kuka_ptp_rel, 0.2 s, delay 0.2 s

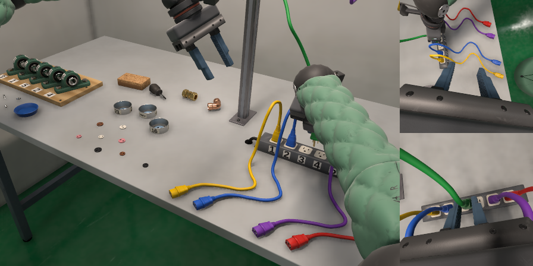R joints 91 9 -94 75 72 -58 37, 952 218 111, 46 32 -83, 58 -82 0, 21. L joints 119 68 -102 122 101 -64 -25, 693 276 300, 39 -39 -84, -92 -24 -31, 46. Torso joints 557. Camera 383 -368 606, 32 77 -56, 92 -38 1

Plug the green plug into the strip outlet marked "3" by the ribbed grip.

R: PTP_REL {A1 -0.16, A2 -0.18, A3 -0.06, A4 0.16, A5 -0.35, A6 0.01, A7 0.44}
R: GRIP(0.1)
